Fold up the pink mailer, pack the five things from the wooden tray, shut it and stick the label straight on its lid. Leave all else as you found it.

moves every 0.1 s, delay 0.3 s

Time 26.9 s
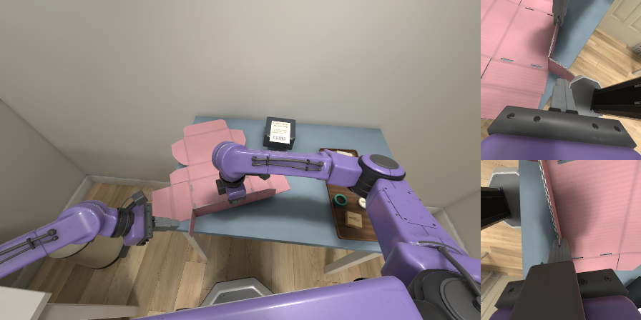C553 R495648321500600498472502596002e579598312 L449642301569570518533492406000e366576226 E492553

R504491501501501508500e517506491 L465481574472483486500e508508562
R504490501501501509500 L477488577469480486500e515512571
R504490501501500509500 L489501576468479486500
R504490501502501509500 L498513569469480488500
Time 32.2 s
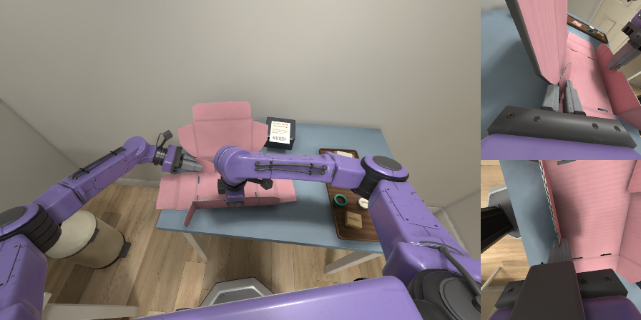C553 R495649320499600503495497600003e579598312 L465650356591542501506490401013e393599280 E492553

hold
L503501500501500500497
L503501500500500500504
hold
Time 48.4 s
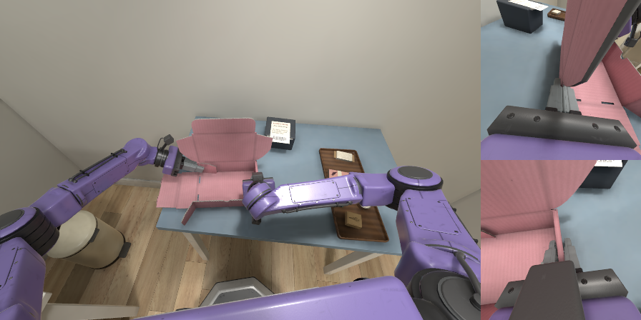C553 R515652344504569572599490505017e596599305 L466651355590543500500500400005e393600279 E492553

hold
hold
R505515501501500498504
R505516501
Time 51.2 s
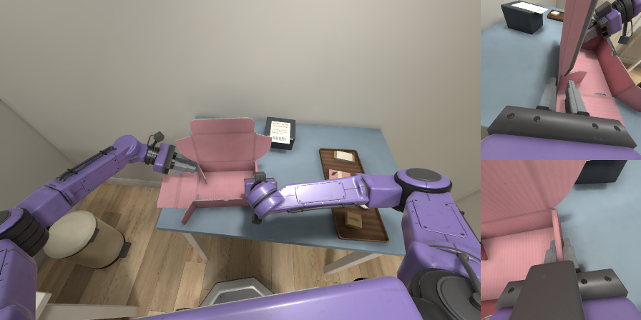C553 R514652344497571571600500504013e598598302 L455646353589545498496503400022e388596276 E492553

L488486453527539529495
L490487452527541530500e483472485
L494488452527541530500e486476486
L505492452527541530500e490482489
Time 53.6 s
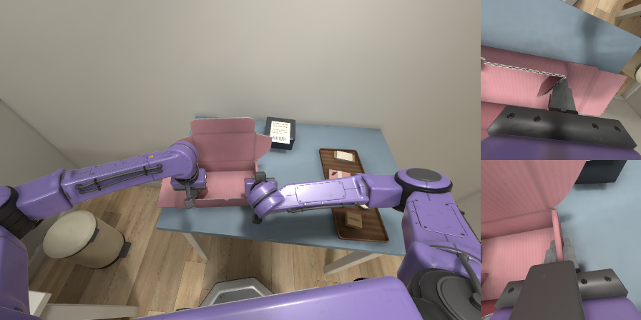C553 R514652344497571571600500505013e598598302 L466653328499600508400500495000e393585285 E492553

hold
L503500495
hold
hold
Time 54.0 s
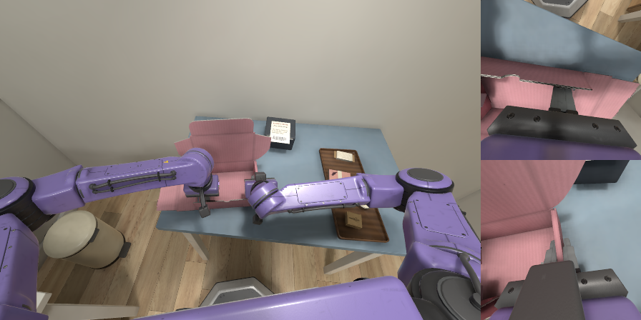C553 R514652343495571571600500507013e599598302 L473653323499600509400500495000e396584287 E492553

hold
L497485501e496496498
L491471504500500499500e491489495
L479460508500500494500e475488482
L465461512499501487500
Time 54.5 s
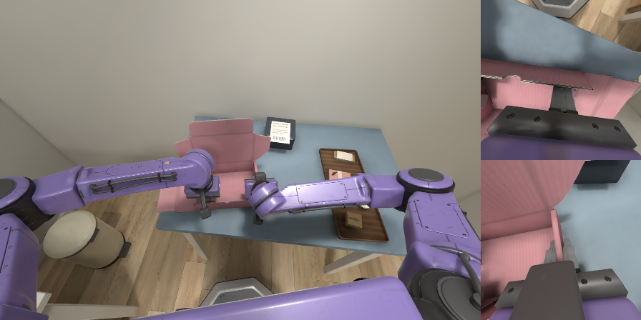C553 R514652343495571571600500507013e599598302 L473653323499600509400500495000e396584287 E492553

L452475515499501477500
L442491516499501470500
R500500500500500501500 L436503517499501465500
R500499500500500502500 L433507518499501463500e465515436
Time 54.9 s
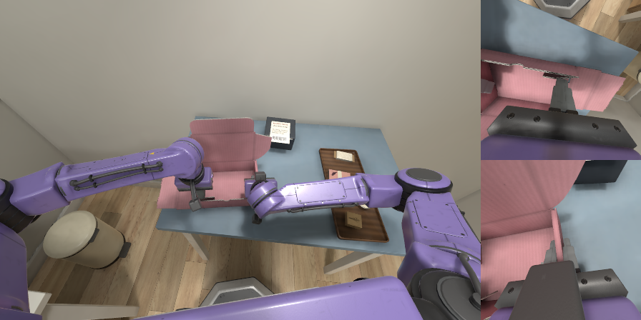C553 R514652344497571571600500504013e598598302 L466641325508599508400508496000e385581278 E492553

R501499500500500504500 L432507518499501463500e476514447
R502498500500500506500 L433507518500502463500
R502498500500500507500 L435512517500501465500
R502497500500500507500 L441519515501501468500
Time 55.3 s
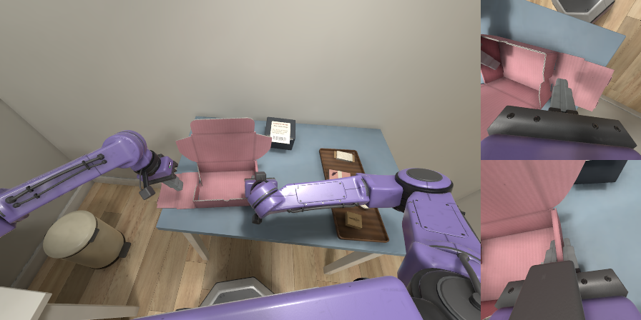C553 R514652344496571571600501504013e599598302 L446641331545589505411545496000e373586258 E492553

R501498500500500506500 L457527511501501477500
R501499500500500505500 L475531506501500487500
L490524502
hold
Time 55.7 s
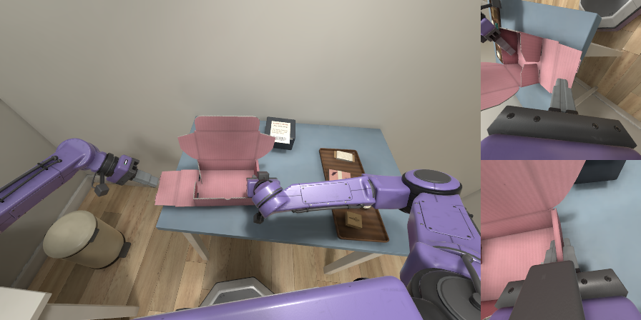C553 R515651344491570571600508504013e602597300 L426646336575566503434575497000e372591254 E492553

hold
L500502500
hold
hold
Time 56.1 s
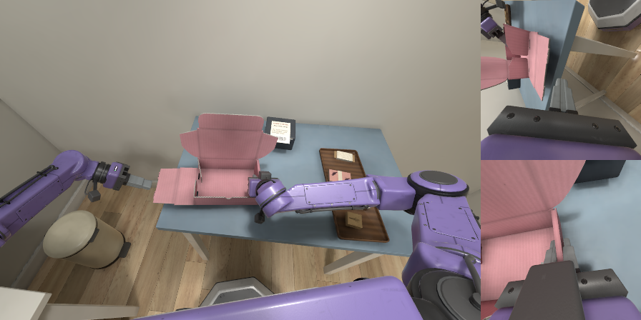C553 R515651344489570571599511504013e603597299 L421653337580560504440580497000e373594255 E492553

hold
L511501500
R500499500500500500500 L523502500e502505501
R500499500500500499500 L536501501e504507503
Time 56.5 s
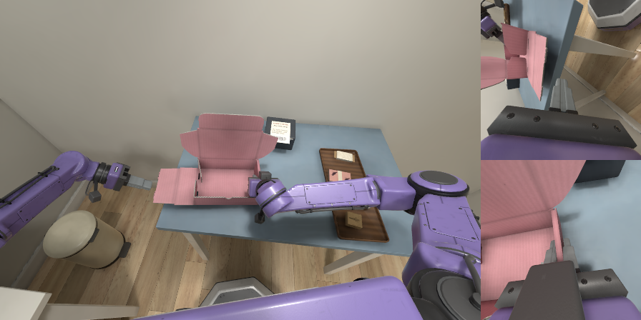C553 R515651344489570571599511504013e603597299 L421653337580561504440580497000e374594255 E492553

R500500500500500497500 L542497502
R499501500500500496500 L536482502500500502500
R499502499500500495500 L526469501500500504500
R498501499500500494500 L516466500501499504500
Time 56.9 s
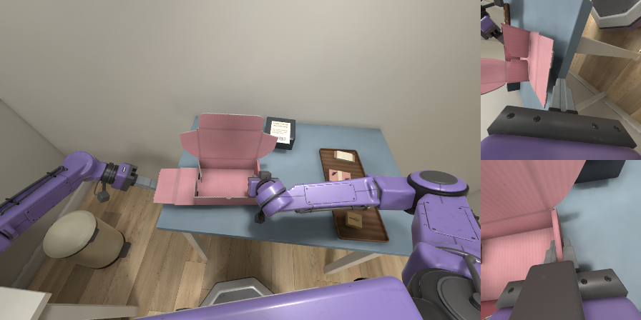C553 R515651344490570571599510504013e603597300 L431654337579561504440580497000e375595256 E492553

R497501499501500495500 L512472500502497503500
R498501499500500495500 L514477500503496502500
R499501500500500495500 L519478501504495502515
L525479501505494502500
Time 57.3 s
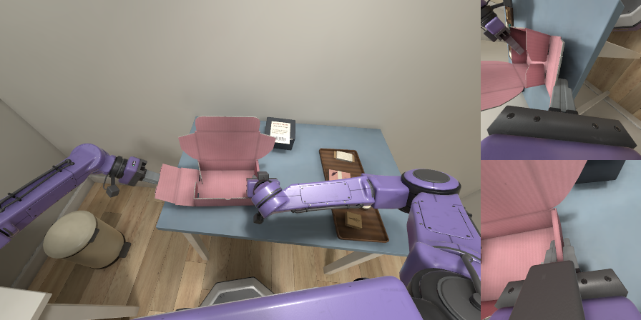C553 R515652344494570571600504504013e600597301 L437645338577564505436577497000e373592256 E492553

L530482502506494504526e498496498
L532488502506493506500e499497500
L533493503507492508520e501498504
R499500500 L532500503508491510500e502498506
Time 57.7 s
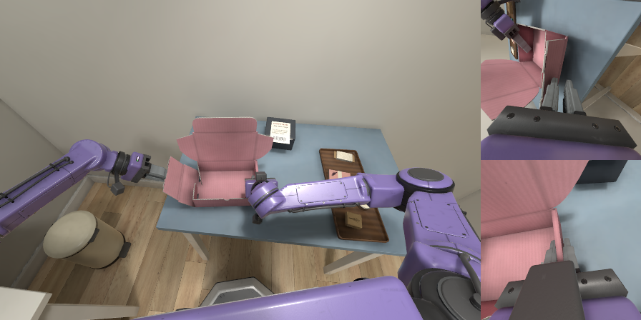C553 R514652344496571571600501505013e599598302 L445638338574566513434575497034e372589254 E492553

L531504504509492512516
L529508503509492514500
L526511503509493516503
L523512503509493519500
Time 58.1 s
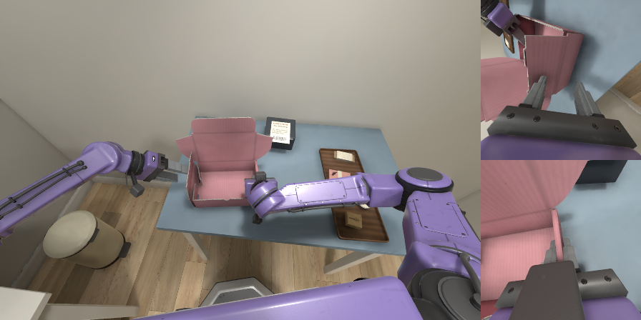C553 R514652344497571571600500505013e599598303 L455638339565572525427568496070e373588256 E492553

L521513503510494522491
L519514503510494524500e517504529
L515516503511494524488e521507530
L510516503512495525500e522508529
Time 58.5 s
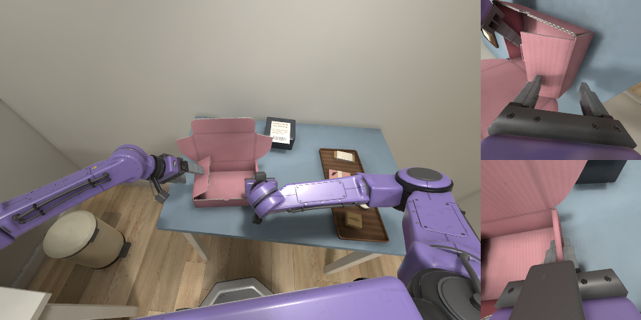C553 R514652344497571571600500504013e598598303 L463641340548580537415553496066e376587263 E492553

L504515502513495527496e523510527
L499514501515496529500
L497514501516497530493
L493514501516499531500
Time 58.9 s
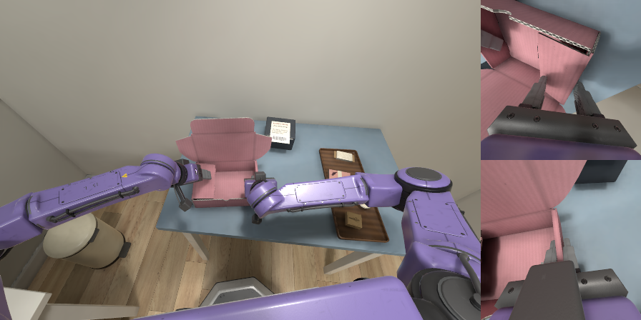C553 R514652344498571570600499504013e598598303 L466646341522584550404528496050e382589272 E492553

L492512501514500529497
L491511500512500523500
L491510500509500515490
L492508499
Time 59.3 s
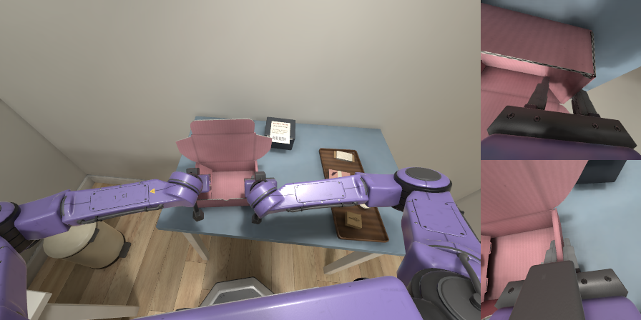C553 R514652344497571570600500504013e598598303 L465649341494576564400496496042e390592280 E492553

L493507499502500503490
L492507499500500500490
L492507499499499499490
L492507499499499498490
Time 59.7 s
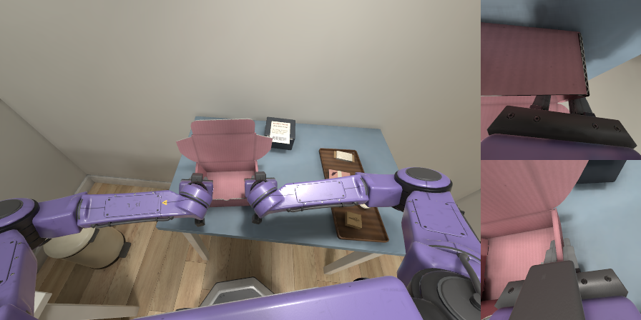C553 R514653344497571570600500504013e598598303 L463650341486569571401484496031e391594281 E492553

L493507499499499499490
L494507500499499500490
L495507500498499501490
hold
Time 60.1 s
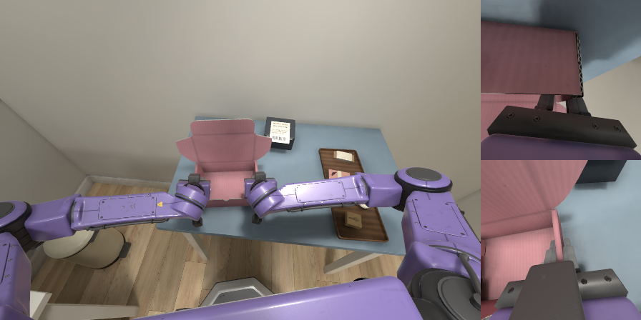C553 R514652344497571570600500504013e598598303 L462650341490569571401489496022e389593279 E492553

hold
hold
hold
L497510500498499503490
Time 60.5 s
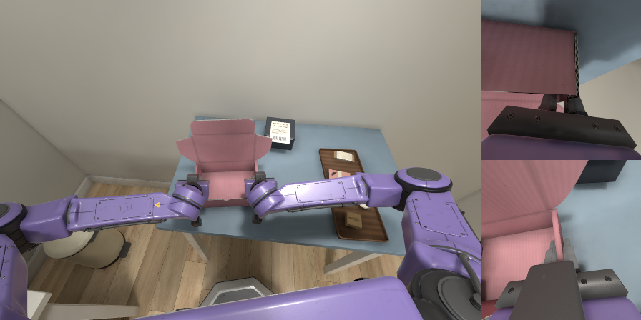C553 R514652344497571570600500504013e598598303 L462650341491569571401490496018e388593279 E492553

L497513500
L497516500498499503495
L496519500
L496520500
